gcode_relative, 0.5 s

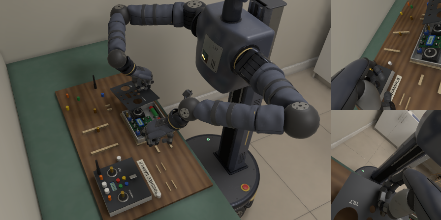R 364 -136 94, -1 0 -100, -100 0 1, 13, tips 14 32 124, 24 64 127, 6 56 124, -10 43 56, -22 42 51. L 455 214 139, 0 0 -100, -81 59 0, 15, tips 17 -25 106, 17 -68 108, 6 -44 74, -10 -40 66, -21 -39 60. Base. Camera 764 894 1018, -32 -64 -69, -90 44 1

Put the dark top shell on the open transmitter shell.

T1 G91 G1 X0.2 Y115.1 Z2.9 A0.0 B0.0 C0.0 S0.0
T1 M100 (index) -0.7 -2.0 -0.6
T2 G91 G1 X0.0 Y0.0 Z0.0 A0.0 B0.0 C0.0 S15.2
